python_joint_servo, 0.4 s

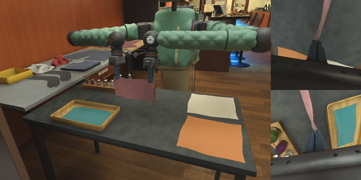R joints 89 53 -85 121 83 -90 -20, 686 -203 178, 15 0 -99, 99 -4 15, 2. L joints 91 31 -89 114 83 -90 -9, 691 -4 179, 15 0 -99, -99 3 -15, 2. Torso joints 554. Base. Camera 1555 257 525, -85 -34 -41, -36 93 -5
right.servo_j([1.551, 0.920, -1.491, 2.115, 1.444, -1.576, -0.344])
right.gripper.move(0.002)
left.servo_j([1.597, 0.539, -1.546, 1.989, 1.447, -1.576, -0.156])
left.gripper.move(0.002)
torso.move(0.554)
base.move(0.000, 0.000, 0.000)

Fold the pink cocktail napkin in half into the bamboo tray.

right.servo_j([1.549, 0.956, -1.494, 2.031, 1.391, -1.533, -0.461])
right.gripper.move(0.000)
left.servo_j([1.601, 0.450, -1.561, 1.869, 1.384, -1.546, -0.182])
left.gripper.move(0.000)
torso.move(0.556)
